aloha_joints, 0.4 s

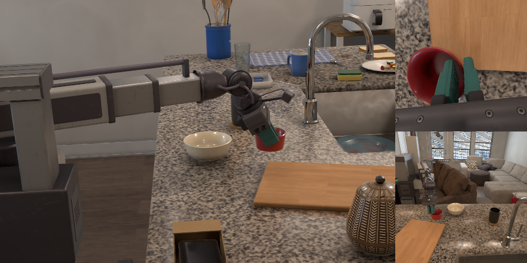R joints 73 92 89 -4 -62 -154, 229 -644 1030, 7 -48 -88, -98 11 -14, 12. Torso joints 721. Base. Camera -1387 -424 1609, 95 -2 -32, -3 -100 -5
[1.280, 0.092, 0.089, -0.077, -1.074, -2.681, 0.12, 0.721, 0.000, 0.000, 0.000]

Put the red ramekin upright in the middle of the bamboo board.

[1.391, 0.118, 0.116, -0.098, -1.072, -2.661, 0.00, 0.721, 0.000, 0.000, 0.000]
